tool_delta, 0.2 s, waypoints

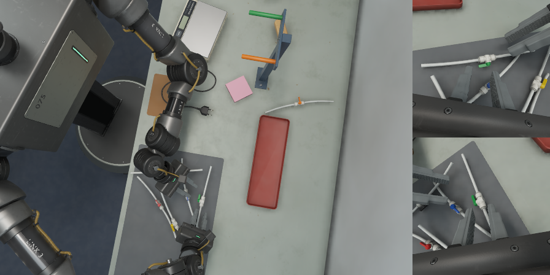R -14 1115 -147, 15 75 64, 89 17 -41, 22. L -48 1115 -62, 57 71 -42, -58 -2 -81, 30. Base. Camera 1175, 1 99 10, 100 -1 0

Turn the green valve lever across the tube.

R501498506501507481500 L499493506508501494500 B500500500
